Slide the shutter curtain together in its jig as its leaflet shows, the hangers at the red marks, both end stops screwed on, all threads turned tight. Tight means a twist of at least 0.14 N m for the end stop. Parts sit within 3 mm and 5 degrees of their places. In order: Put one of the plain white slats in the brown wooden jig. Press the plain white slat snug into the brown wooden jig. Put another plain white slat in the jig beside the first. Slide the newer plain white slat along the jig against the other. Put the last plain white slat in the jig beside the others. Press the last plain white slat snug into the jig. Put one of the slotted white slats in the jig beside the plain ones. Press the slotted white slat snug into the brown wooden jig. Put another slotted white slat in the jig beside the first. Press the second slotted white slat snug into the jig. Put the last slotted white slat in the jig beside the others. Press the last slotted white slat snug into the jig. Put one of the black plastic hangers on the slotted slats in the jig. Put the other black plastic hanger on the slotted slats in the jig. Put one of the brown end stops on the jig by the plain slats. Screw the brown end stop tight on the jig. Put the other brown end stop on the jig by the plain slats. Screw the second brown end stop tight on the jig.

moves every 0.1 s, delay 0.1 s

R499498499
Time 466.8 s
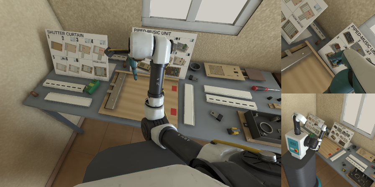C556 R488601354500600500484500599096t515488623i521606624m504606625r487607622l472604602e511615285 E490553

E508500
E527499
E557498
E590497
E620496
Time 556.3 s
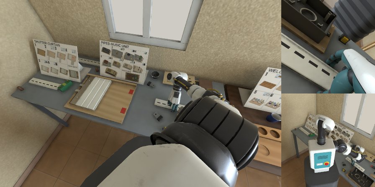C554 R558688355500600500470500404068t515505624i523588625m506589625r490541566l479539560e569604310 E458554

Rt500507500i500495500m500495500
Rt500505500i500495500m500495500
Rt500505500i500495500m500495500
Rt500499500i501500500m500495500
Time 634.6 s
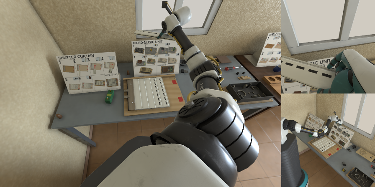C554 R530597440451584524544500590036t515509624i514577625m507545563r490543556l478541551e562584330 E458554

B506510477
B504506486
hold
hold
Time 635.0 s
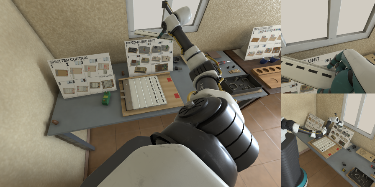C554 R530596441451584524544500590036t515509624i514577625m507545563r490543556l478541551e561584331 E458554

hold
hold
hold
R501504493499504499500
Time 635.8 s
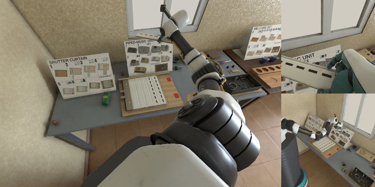C555 R531602436456586526554502584036t515509624i514577625m507545563r490543556l478541551e565586328 E458554

R505517484498510499500
R505516483498509498500
R506521478498511498500
R509530470499513498500
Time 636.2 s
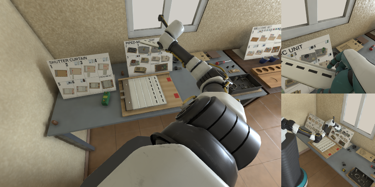C554 R535613428464588530569503572036t515509624i514577625m507545563r490543556l478541551e571588322 E458554

R512537463499515498500
R514540459499516498500
R515540458500515498500
R515540458501514498500
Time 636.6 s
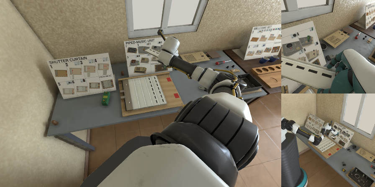C554 R539627416473589536582502558036t515509624i514577625m507545563r490543556l478541551e578587317 E458554

R516541458502513499500
R517541458502512500500
R518540459502511500500
R519540459502511500500
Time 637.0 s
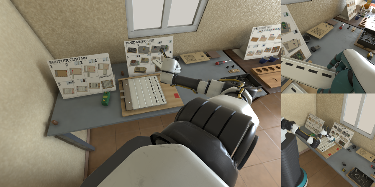C554 R547644399482589542591499542036t515509624i514577625m507545563r490543556l478541551e585589307 E458554

R520539460503510501500
R521538462503510501500
R520535466502509502500
R516527474501507502500t501534493
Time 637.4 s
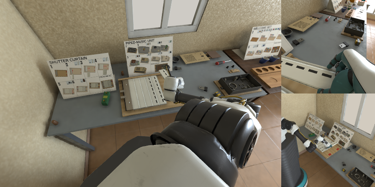C554 R556660383488587548596499527036t515509624i514577625m507545563r490543556l478541551e587598294 E458554

R511517483501505501500
R505508491
hold
R498499500
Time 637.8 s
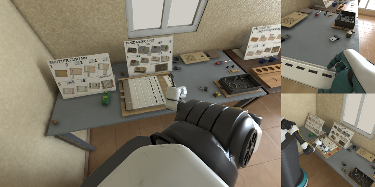C554 R561669375490586550598500520036t514510624i514577625m507545563r490543556l478541551e587602286 E458554

hold
hold
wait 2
R498499501
hold
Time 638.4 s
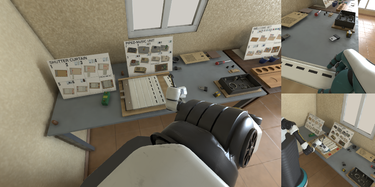C554 R561669375490586550598500520036t514510624i514577625m507545563r490543556l478541551e587602286 E458554

R498499501
R499498500501500500500
R499498500
hold
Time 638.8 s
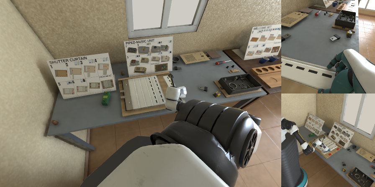C554 R561669376490586551598500520036t514510624i514577625m507545563r490543556l478541551e586603286 E458554

R499503500t503532494i504470492
R499510500
R499516501t503530495i504471493
R500519501i504472493
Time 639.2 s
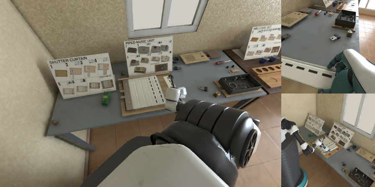C554 R561672376490586551598500520036t514510624i514577625m507545563r490543556l478541551e583607284 E458554

R500519501t503529495
R499516500
R499513500
R499512499
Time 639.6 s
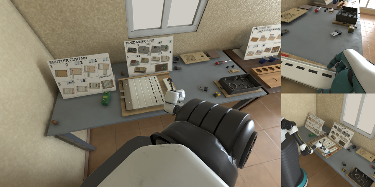C554 R561680376490586551598500520037t514510624i514577625m507545563r490543556l478541551e578613281 E458554

R499510500
R499507499
R499504500
hold
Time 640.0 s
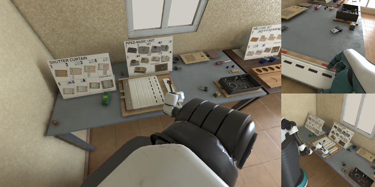C554 R561684376490585551598500520037t515510624i514577625m507545563r490543556l478541551e576615280 E458554

Rt501514499i502486498
Rt499500500i500499500
Rt500498500i500502500
Rt500497500i500504500
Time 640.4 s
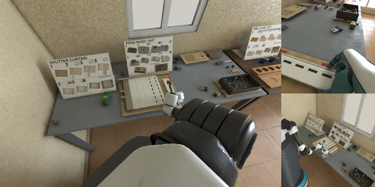C554 R561685376489585551598500520039t514507624i514578626m507545563r490543556l478541551e575615280 E458554

Rt500492500i500512500m500499503r500499502l500499501
Rt500491500i500515500m500499506r500498506l501497503
Rt501497500i501513499m500500506r500498506l501498505
Rt501502500i501503500m500500506r500498504
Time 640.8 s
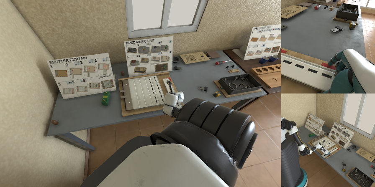C554 R561685376489585551598500520055t515499624i515594625m507544568r490541561l479539554e575615280 E458554

Ri500498500m500499505r500499503l500500502
Rt500502500i500496500m500499504l500500502
Rr500500502
Rr500500502l500500502
R498493500499500499500
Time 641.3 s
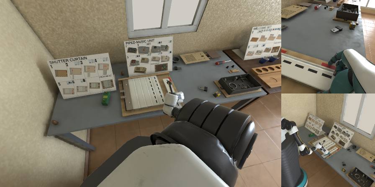C554 R561685376489585551598500520050t515502624i515591625m507543574r490540564l479539557e575615280 E458554

R498484501r500501502l500500502
R495474507496501496500
R489466517490503490500
R484466524487503487500
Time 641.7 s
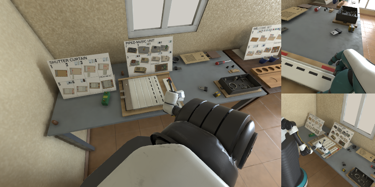C554 R561679377492587549598498519050t515502624i515591625m507543574r490540566l478539559e577613283 E458554

R483472524487503487500
R488483516491502491500
R494491507496501495500
hold
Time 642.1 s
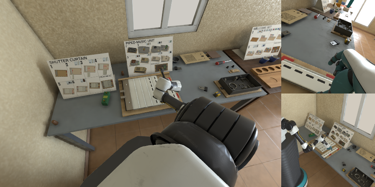C554 R556669385508594534597486517050t515502624i515591625m507543574r490541566l478539560e566617293 E458554

hold
R499499499500500500500
hold
hold
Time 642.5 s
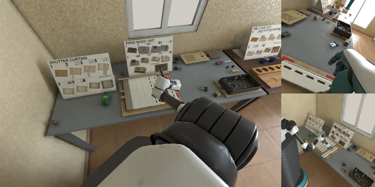C554 R556669385509594533597484517050t515502624i515591625m507543574r490541566l478539560e564618294 E458554

R499498500i500501500m499500501
Rt500497500i502505501m499501512
Rt500492500i505510500m498510532
Rt500488499i506511499m499538546
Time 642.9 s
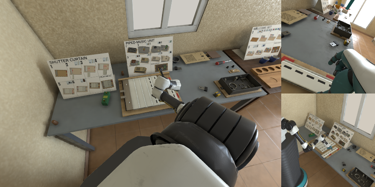C554 R556669385509594533597484517051t515502624i516593626m506543578r490541566l478539560e564618294 E458554

Rt500489499i506508499m501559536
Ri504505499m502544516
Rm502525501
Rm500510499
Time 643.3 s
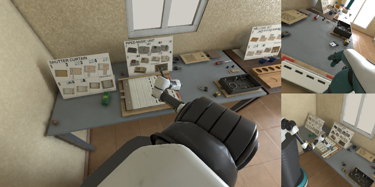C554 R556669385509594533597484517096t515488623i523605625m506598626r490541566l478539560e564618294 E458554

Rm500506500
hold
hold
hold
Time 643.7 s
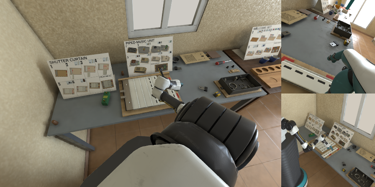C554 R556669385509594533597484517096t515488623i523603625m506606625r490541566l478539560e564618294 E458554

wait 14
R499499499499500500500t500502501i500499500m500499500
R501504500495500502500t500516502i500489501m500488500
R502510503489500503500i500490500
R504517505482500505500t500511500i500493499m500489500
R505522506477500506500t500502499i500500499
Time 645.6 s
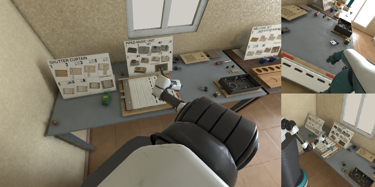C554 R557671386507596526598488518079t515501625i523593626m506597625r490541566l478539560e563617296 E458554

R504522504481500505500m500499500
R501520502489500503500t499500500i500498500m500498500
R500517499495500502500t500501500m500498500
R500513499t500506500i500495500m500495500
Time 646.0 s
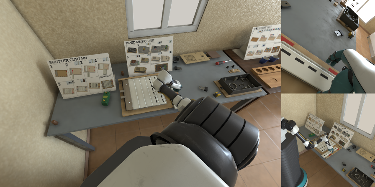C554 R558681386500600501598500520074t515503624i523592625m506592625r490541566l478539560e556617303 E458554

R500507499i500496500m500495500
Rt500505500i500496500m500495500
Rt500505500i500496500m500495500
Rt500505500i500495500m500495500
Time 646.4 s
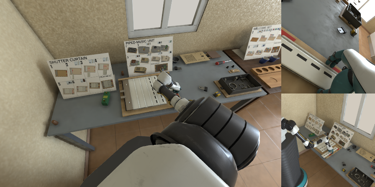C554 R558685386499600500598501520063t515509624i523587625m506587625r490541566l478539560e554618304 E458554

Rt500504500i501495500m500495500
Rt500499500i500495500m500499500
Rt500505500i500499500m500498500r500500499
Rt501512499i499497500m500495499r500500497l501501498
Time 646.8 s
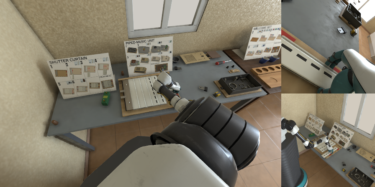C554 R558685386500600500598501520057t515510624i524582626m506583625r490541566l478539560e554618304 E458554

Rt501518498i499495499m500493498
R499497499i500493499r500500497l501501497
R499492499t501517498i500491499m500491498r500500497
R500484500t501516498m500491499r500500497l500500498
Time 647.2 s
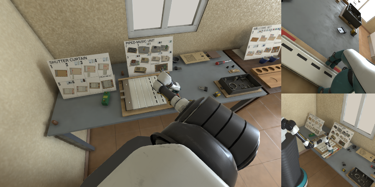C554 R558685386499600500598501520054t515513624i524583625m506583625r490541563l479540557e554618304 E458554

R500476500r500500497l500500498
R500471499
R499473499r500500497l500501498
R499479499
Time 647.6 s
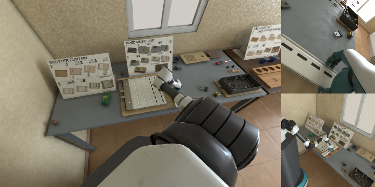C554 R558675386499600500598501520054t515513624i524582625m506582625r490540560l479540554e559615304 E458554

R499488500r500501498l500501498
hold
hold
Rr499501499l500501499
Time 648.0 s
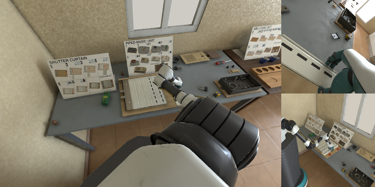C554 R558672386499600500598501520054t515513624i524582625m506582625r491541557l478541552e562613305 E458554

hold
hold
R500498498t501517498r500501499
hold
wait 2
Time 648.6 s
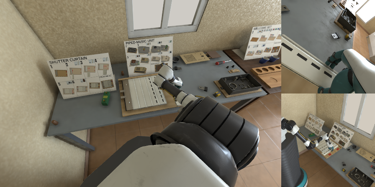C554 R558672386499600500598501520054t515513624i524582625m506582625r490543556l478542551e562613305 E458554

R499498489
R499497478
R500497467500500499500
R500497463
R500498467
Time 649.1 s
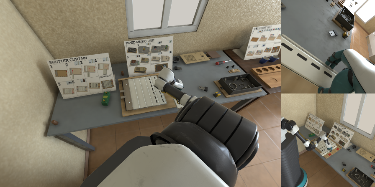C554 R559671376500600500598500520054t515513624i524582625m506582625r490543556l478542551e571611298 E458554

R500499473
R499501466499500500500
R499503454
R499506444498501500500
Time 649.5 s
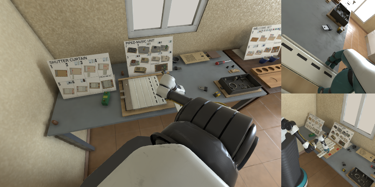C554 R559672365500600500598500520054t515513624i524582625m506582625r490543556l478542551e578608294 E458554

R500508442
R499508453
R499506469
R498503485
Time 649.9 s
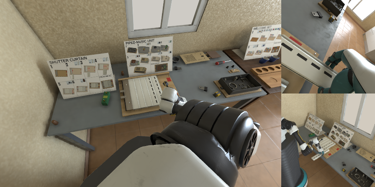C554 R559675344500600499598500519054t515513624i524582625m506582625r490543556l478542551e585605281 E458554

hold
R499499500
hold
R499498498
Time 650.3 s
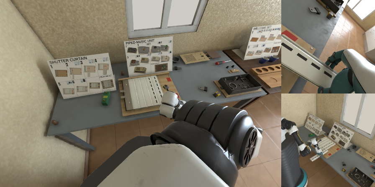C554 R559676340500600498598500519054t515513624i524582625m506582625r490543556l478542551e586606278 E458554

R498500491
R498502481499499499500
R499504468498499499500
R499506460497500499500
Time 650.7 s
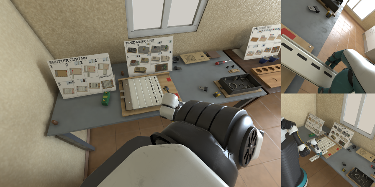C554 R559677336501600498598500519054t515513624i524582625m506582625r490543556l478542551e586607275 E458554

R499509467
R498512478
R497513491
R497512500499499500500
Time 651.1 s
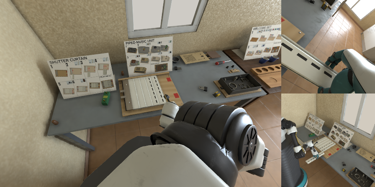C554 R559680323501600495598500519054t515513624i524582625m506582625r490543556l478542551e583610262 E458554

R497507506
R497502508500500500500
R497499508
R497499507
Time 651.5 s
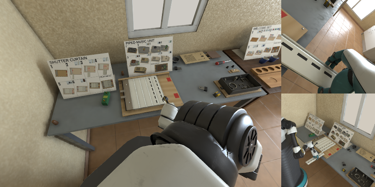C554 R558684324501600494598500520054t515513624i524582625m506582625r490543556l478542551e580613261 E458554

R498498505
hold
hold
hold
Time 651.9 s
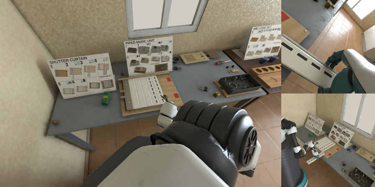C554 R558684326501600495598500520054t515513624i524582625m506582625r490543556l478542551e580613263 E458554

hold
R498499500
hold
R498499500
R498499500
hold
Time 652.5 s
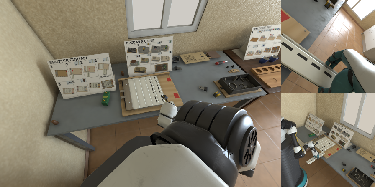C554 R558684326501600495598500520054t515513624i524582625m506582625r490543556l478542551e579614262 E458554

Rt502517498i499492500
R499498502t503520497i498490499m500490498
R497498508t503526495i498487499m500487497
R495499516t502527495
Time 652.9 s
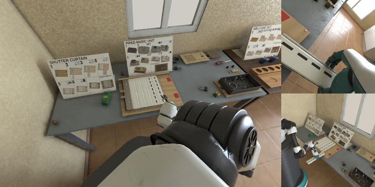C554 R558684326501600495598500520054t516513624i523582625m506582625r490543556l478542551e579614263 E458554

R493499526501500500500i499486498m500486497
R492498534
R491498539501500500500t502527494
R491498538501500500500i499487499
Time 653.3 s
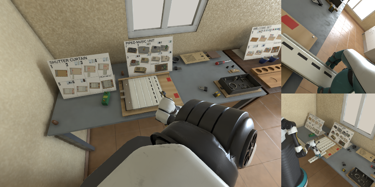C554 R556684336501600496598500520053t516513624i523582625m507581625r490543556l478542551e576616270 E458554

R491498537
R491498536501500500500
R492498531
R494498522501500500500
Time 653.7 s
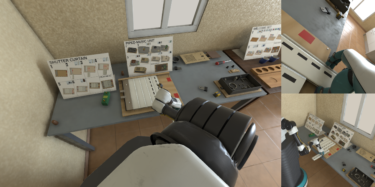C554 R552685353501600496598500520053t516514624i523582625m507582625r490543556l478542551e567620283 E458554

R497498511
Rt500521497i500489499m499490498
Rt500507500i500496500m500496500
Rt500499500i500501500m500501500
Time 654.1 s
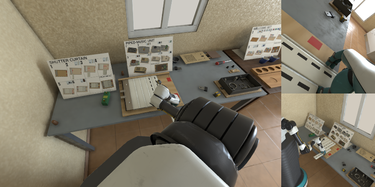C554 R551684357501600497598500520053t516513624i523582625m507582625r490543556l478542551e565621284 E458554

R499499500t500497500i499504500m500503500
Rt500496500i500505500m500505500
Rt500489500i500510500m500510500r500500503l500498503
Rt499492500i501505500m500506500r500499504l500499503
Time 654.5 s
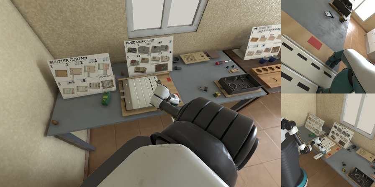C554 R551685358501600497598500520063t516509625i523587625m507586626r490543556l478542551e565621284 E458554

Rt499496500r500498507l500499504
R499497499m500499500r500499504
R499489499t500501500i500499500r500501503l501498504
R500482498501499500500r500500502
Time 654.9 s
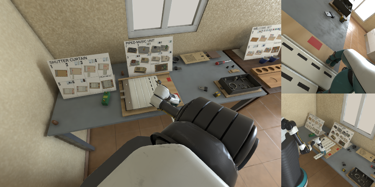C554 R551684358501600497598500520074t515502625i524591625m507591626r490541562l478541556e565621284 E458554

R502481490504494499500r500500502l501499503
R506484479507488497500
R509489467511481495500r500499501
R512492460513477494500r500499501
